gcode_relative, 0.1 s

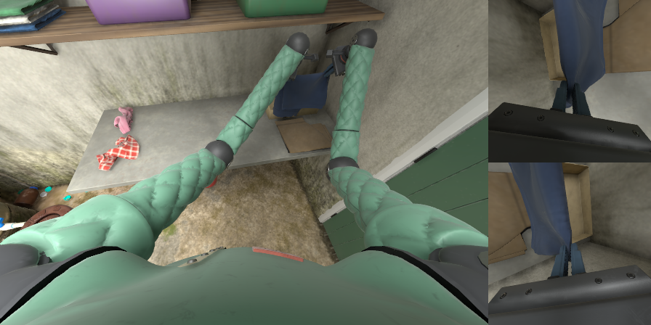R 985 -426 1141, 55 16 -82, 79 22 57, 7. L 949 -229 1141, 55 -13 -82, -80 20 -57, 12. Base. Head 0 55. Camera 140 -6 1570, 56 0 -83, 0 -100 0

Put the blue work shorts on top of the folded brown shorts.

T1 G91 G1 X2.3 Y-6.9 Z-1.2 A0.0 B0.0 C0.0 S1.2
T2 G91 G1 X2.7 Y-5.3 Z-0.2 A0.0 B0.0 C0.0 S7.4
